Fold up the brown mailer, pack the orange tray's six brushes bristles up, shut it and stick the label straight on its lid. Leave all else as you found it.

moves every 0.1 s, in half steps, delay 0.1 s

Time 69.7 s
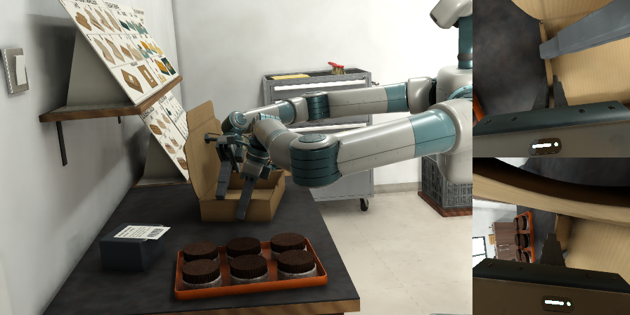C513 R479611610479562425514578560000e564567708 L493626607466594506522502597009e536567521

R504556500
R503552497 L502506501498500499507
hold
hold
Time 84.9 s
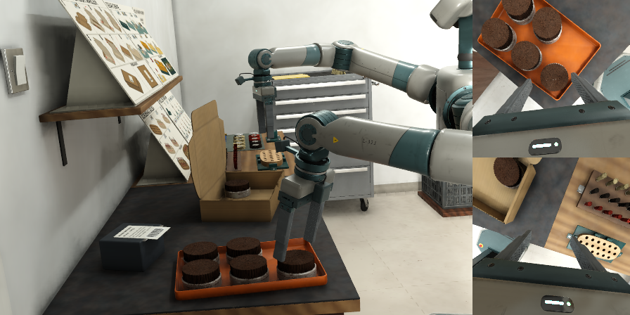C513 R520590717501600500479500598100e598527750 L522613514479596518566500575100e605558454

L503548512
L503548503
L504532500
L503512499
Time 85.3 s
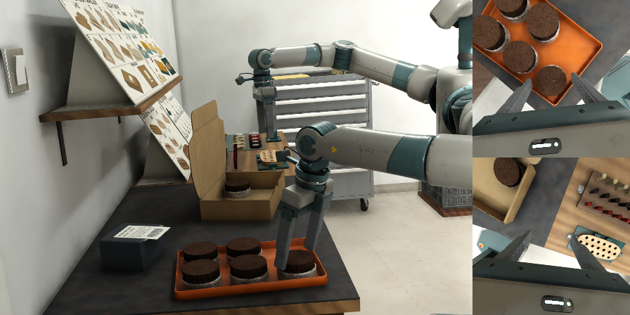C513 R520590717501600500479500598100e598527750 L522620516480596518566500575100e604558454

hold
hold
L501496503502500501472
hold
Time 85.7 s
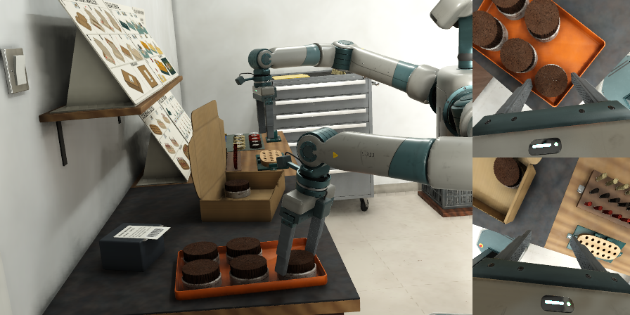C513 R520590717501600500479500598100e598527750 L522622516479596518566500575100e605558454

hold
L502498501
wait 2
L502496501499500502490
L502492501
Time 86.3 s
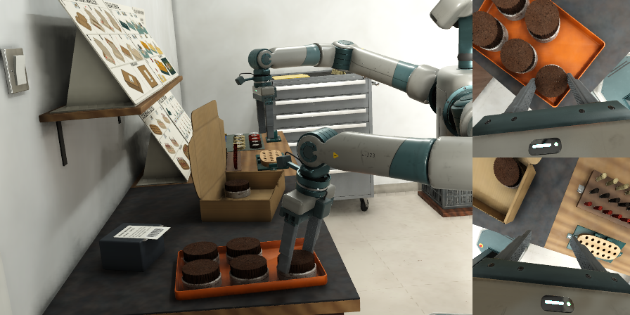C513 R520590717501600500479500598100e598527750 L522621516479596518566500575078e605558453

L502480501
L502444501
L502414501
L502422501
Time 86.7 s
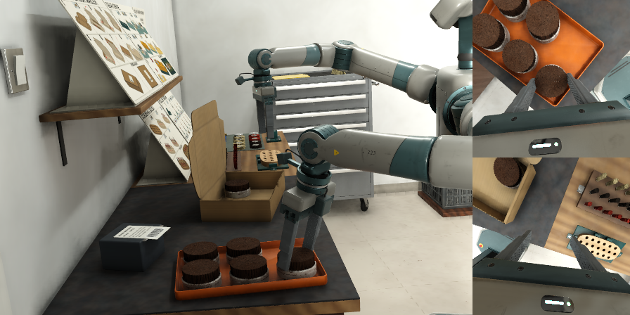C513 R520590717501600500479500598100e598527750 L522616516478596518566501575078e605558453

L504454502
hold
hold
hold
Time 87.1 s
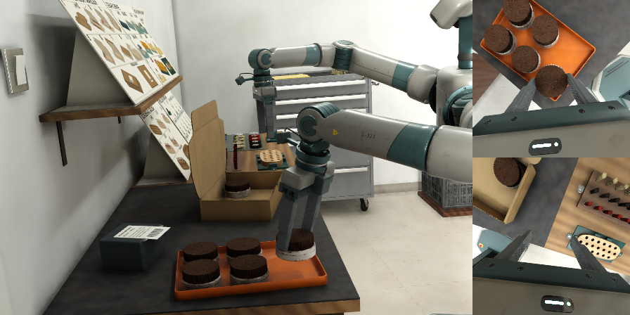C513 R520590717501600500479500598100e598527750 L522609516479596518566501575078e604557454

L512488547
L523480591500502500500
Re496504498 L532474627498504499500e423500532
L533474634498506499500
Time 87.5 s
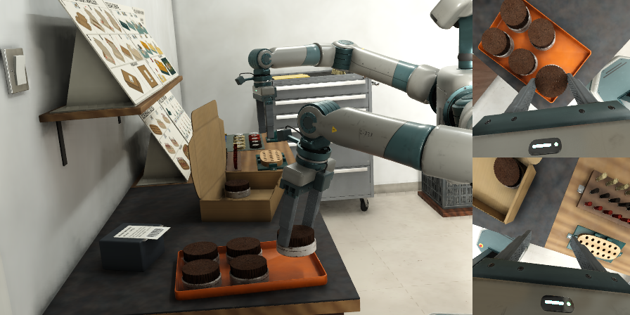C513 R520590717501600500479500598100e598527750 L523608522478596518566501575078e601558455

L533472634501506498500
L535472633501506498500
L534472633
L529474633500506500500e392488573
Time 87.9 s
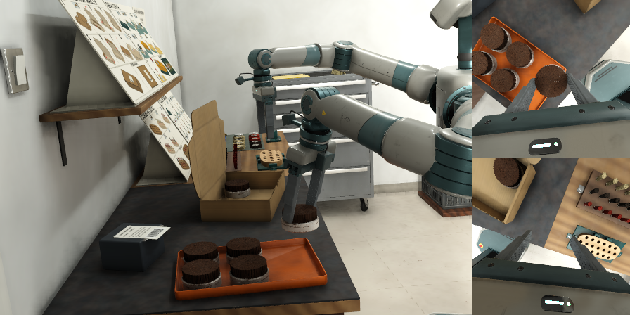C513 R520590717501600500479500598100e598527750 L528603545479596518568501573078e586557462

L515478631502506501500
L498482628502506501500
L474486624503506499500
L453492621500508500500
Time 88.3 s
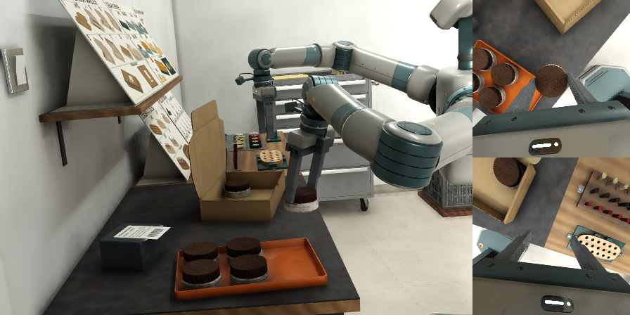C513 R520590717501600500479500598100e598527750 L531600570480596519570501571078e562555480

L438496617500508500500
L432498616500508500500
L428498615502508501500
L425496616501508503500e435494613
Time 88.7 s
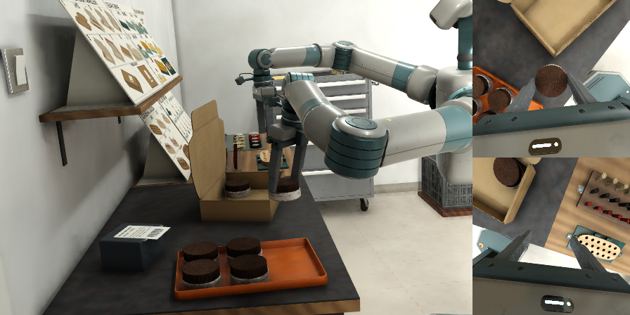C513 R520590718501600500479500598100e598527750 L520599590482597519574500568078e547555499

L425496616501508503500
L425496616501508503500
L426498614501508503500
L426498614503508503500
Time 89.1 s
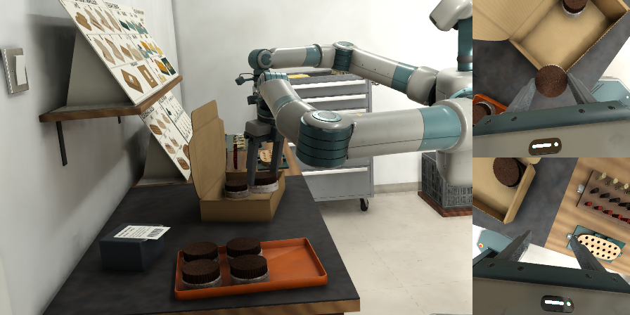C513 R520590718501600500479500598100e599528750 L508599608483597520577500564078e539554514

L426498614503508503500
L425498616501508503500
L425498616501508503500e478492630
L430500611501508503500
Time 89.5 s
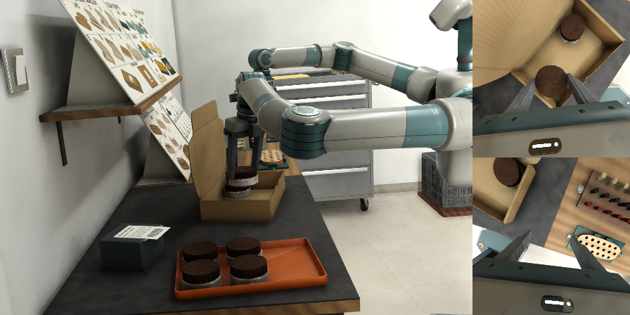C513 R520590718501600500479500598100e599527750 L493599630485596521580500560078e532553541

L453506597
L481520579
L498538549
R502496496 L502552520
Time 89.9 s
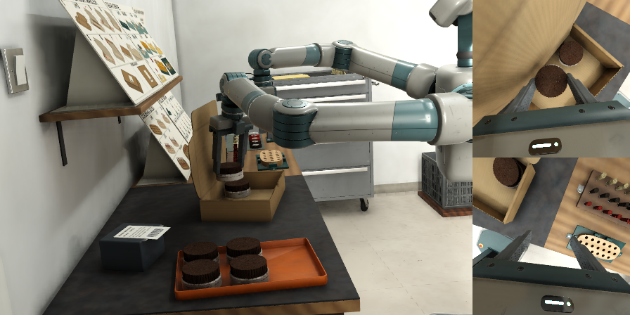C513 R520590718501600500479500598100e599526751 L486600646485596522582500557078e531552555

L502568501
L502576496
L502574496e500542496
L501566498
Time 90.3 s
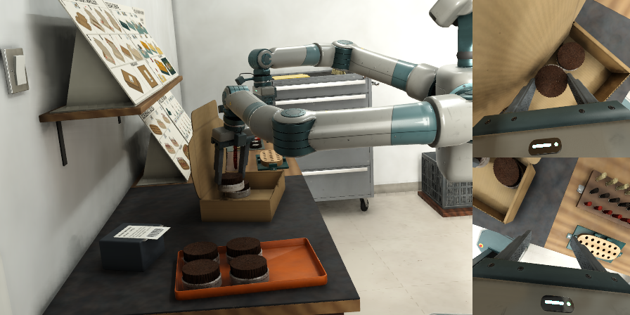C513 R520590718501600500479500598100e598526751 L486611649484596522582500557078e530559556

L501546498
L502526496500500500510
hold
hold
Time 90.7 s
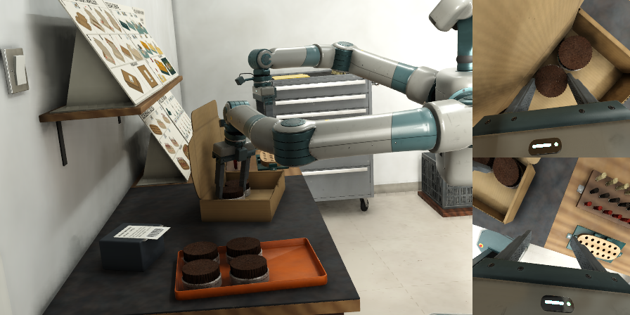C513 R520590718501600500479500598100e599527750 L486621649484596522582500557088e530564556

L503500499
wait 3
L501498498
hold
L502476496
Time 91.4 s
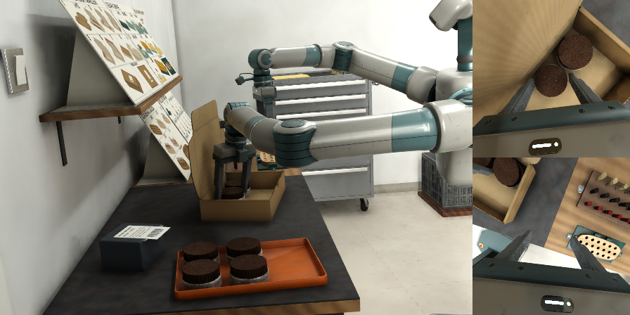C513 R520590718501600500479500598100e599528750 L486622649484596522582500557088e530564556

L503436493
L506410476
L511410455500496500500
L518436425500492500500
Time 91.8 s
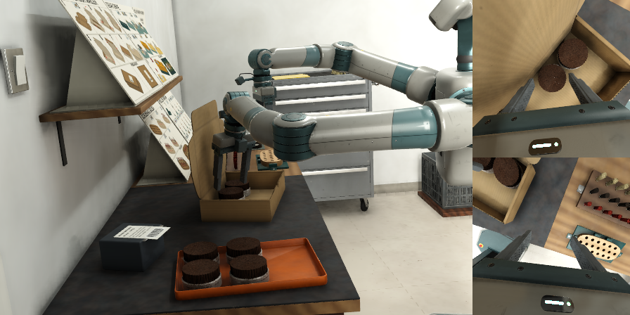C513 R520590718501600500479500598100e599528750 L487610646484596522582500558088e530558553

L523462399500490500500e507482409
Re495506498 L529482379500488500500
L530492371500488500500
L532492368501486498500
